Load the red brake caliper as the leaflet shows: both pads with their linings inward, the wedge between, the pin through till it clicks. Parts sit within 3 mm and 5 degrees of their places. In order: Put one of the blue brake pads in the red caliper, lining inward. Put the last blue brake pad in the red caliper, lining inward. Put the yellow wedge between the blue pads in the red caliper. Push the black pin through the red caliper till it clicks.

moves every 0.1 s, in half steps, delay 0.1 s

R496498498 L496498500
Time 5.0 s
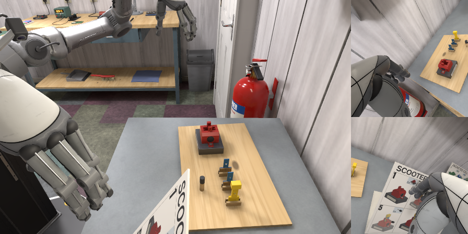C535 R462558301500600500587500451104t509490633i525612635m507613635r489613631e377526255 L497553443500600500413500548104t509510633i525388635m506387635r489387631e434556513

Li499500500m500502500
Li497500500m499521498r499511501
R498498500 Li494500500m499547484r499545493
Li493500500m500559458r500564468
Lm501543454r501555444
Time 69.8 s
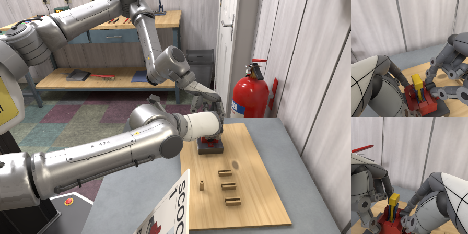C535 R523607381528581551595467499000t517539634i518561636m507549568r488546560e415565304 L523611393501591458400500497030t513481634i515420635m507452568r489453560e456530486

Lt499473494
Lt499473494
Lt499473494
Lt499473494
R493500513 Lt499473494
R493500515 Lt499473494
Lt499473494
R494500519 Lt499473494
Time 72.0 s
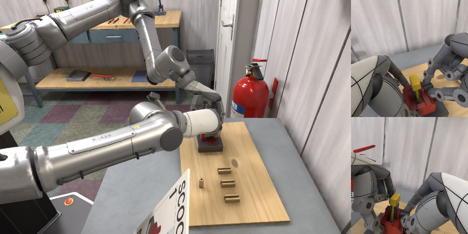C535 R523606383528582551595468499000t517539634i518561636m507549568r488546560e416564306 L523611394501591458400500497030t513482634i515420635m507452568r489453560e456530486

R498500520502498520500t503524490 Lt498473493
R498500518502498522500t503524490 Lt498473493
R498500518502500522500t503524491 Lt498473494
R495500516502500518500t503524491 Lt498473494
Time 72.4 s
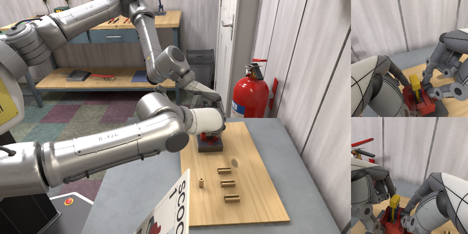C535 R523606383517585550598481499000t517539634i518561635m507549568r488546560e417565311 L523611394502591458400500496030t513481634i516419635m507452568r489453560e456530486

Rt503524491 Lt498473494
Rt503524490 Lt498473494
Rt503524490 Lt498473494
Rt503524490 Lt498473494
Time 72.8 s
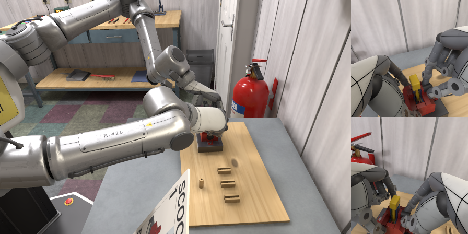C535 R523606384510586551599489499000t517538634i518561635m507549568r488546560e418564315 L523611394502591458400500496030t513481634i516420635m507452568r489453560e456530486

Rt501515495i502484494 Lt498484497i502516497
R493500511t500503499i500497499 L495496490t499497500i500503500
R493500509t500499500i500501500 L495496492t500501500i500499500
hold
R495500507t500499500i501500500 Lt500501500i501500500
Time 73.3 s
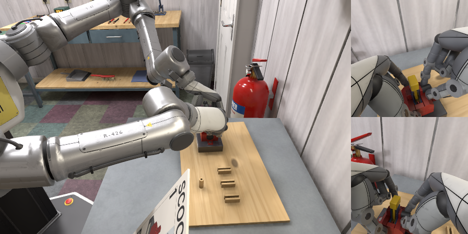C535 R523606384510585551599489499002t516538634i518563636m507549568r488546560e418564315 L523611394501591458400500497032t513483634i516418636m507452568r489453560e456530486

Rt499498500i500500499 Lt500501500i501500500
R496498504t499495500i500503499 L498496500t499504500i500497500
R494492505t499491500i499508499m500500502r500498504 L498490500t499505500i500493500m500501505r500502504
R494482501t498489501i498508500m500498508r501499506 L496480504m500502508r500501505
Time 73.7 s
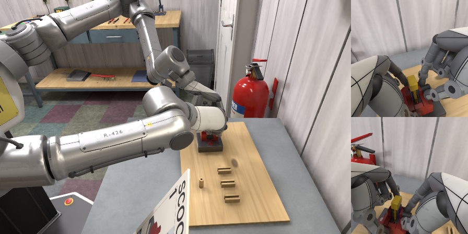C535 R523606384510585551599489499004t516537633i518564635m507549568r488546560e418564315 L523611393501591458400500497034t513484634i516416636m507452568r489453560e456530486

R493468489t498490501i498505500m500499505r501499506 L497466510t500502500i500497500m500501509r500501506e490480505
R492450477t500498501m500499508r500499506 L495450516m500500507r500501506e483472510
R489430467t500503500i500499500m500500506r500499505 L496430522m500500505
R489416461 L494416529m500500503r500502504
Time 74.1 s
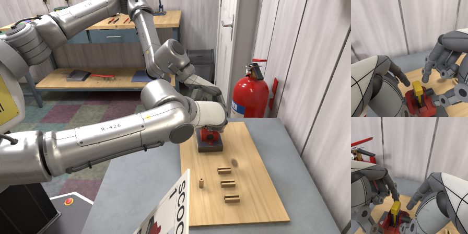C535 R523601383510585551599489499018t515526634i516572635m507547574r489544567e417561312 L523605396501591458400500497040t512488634i516410636m507453577r489455567e453526488

R488410459 L497410534
R489418461m500500502 L497420532
R490440473 L496442522
R494464482 L497464512
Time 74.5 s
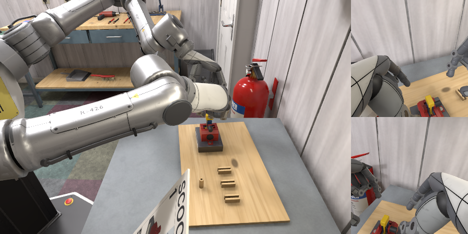C535 R521584375510585551599489499013t515530634i516571635m507547579r489544571e416552305 L522588402501590457400500497040t512488634i516410636m507453580r489457571e446521494

R495484492 L498484504
L498494500
hold
hold
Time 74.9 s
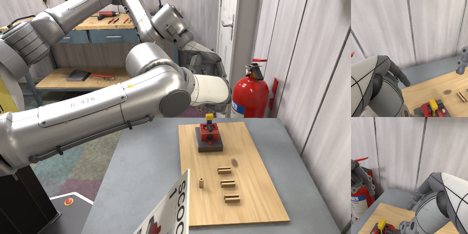C535 R521579373510585551599489499013t515530634i516571635m507547580r489544571e415549303 L522584404501591458400500497040t512488634i516410636m507453580r489457571e444520496

R496498498
hold
hold
hold
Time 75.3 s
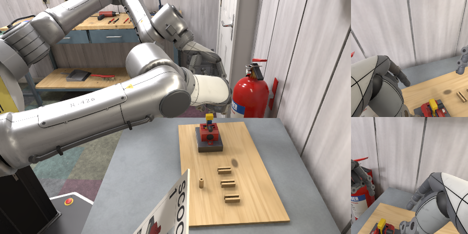C535 R521579373510585551599489499013t515530634i516571635m507547580r489544571e415549303 L522584404501591458400500497040t512488634i516410636m507453580r489457571e444520496

hold
hold
hold
hold
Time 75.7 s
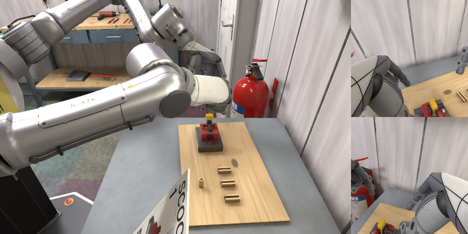C535 R521579373510585551599489499013t515530634i516571635m507547580r489544571e415549303 L522584404501591458400500497040t512488634i516410636m507453580r489457571e444520496

done
